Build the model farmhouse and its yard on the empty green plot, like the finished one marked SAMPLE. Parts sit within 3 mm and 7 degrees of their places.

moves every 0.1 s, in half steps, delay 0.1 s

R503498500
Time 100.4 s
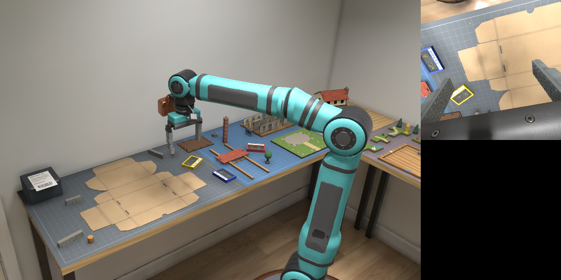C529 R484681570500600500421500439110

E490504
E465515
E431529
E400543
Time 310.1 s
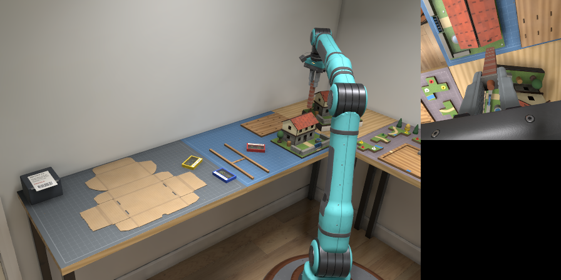C529 R636675710499600500440499580019

R521600486
R494622481501498498500
R481626478
R482608481
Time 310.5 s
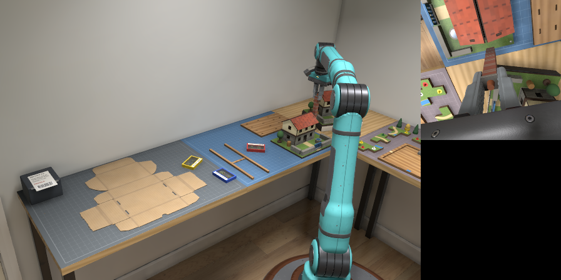C529 R638695708500600500440500580019

R484578485500500500500
R490544490
hold
hold
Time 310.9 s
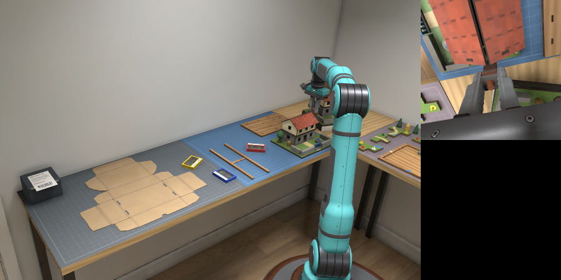C529 R636706706500600500440500580019

hold
hold
hold
R498496499
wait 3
R496498495
R495498494
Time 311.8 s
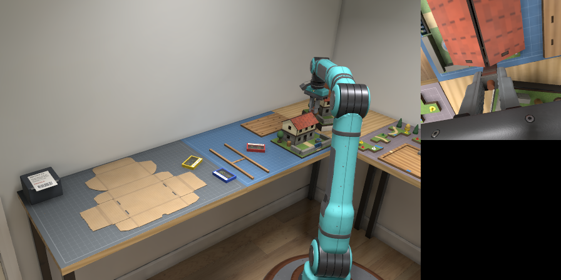C529 R635706706500600500440500580019

R495500494500498500500
hold
R500500497
R500502497
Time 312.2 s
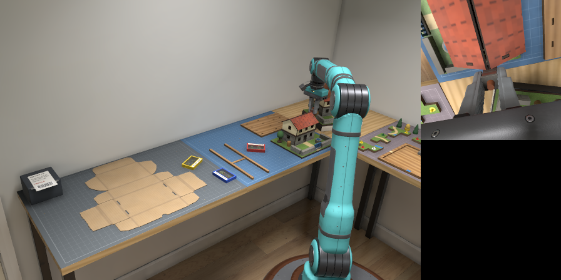C529 R635706706500600500439500579019

R500504497
R500504497
R500506497
R500506497
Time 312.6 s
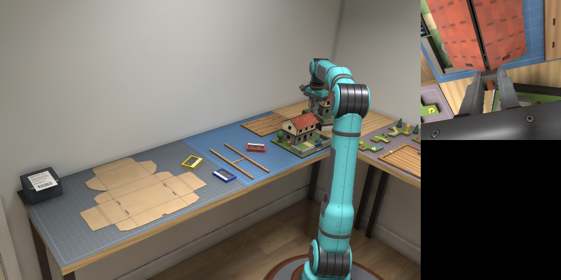C529 R635708706500600500439500579019

hold
hold
R500500497500500500512
hold
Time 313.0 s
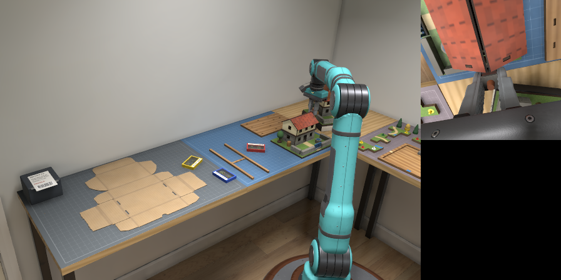C529 R635708706500600500439500579021

R500500497
hold
R500494497
R500476497
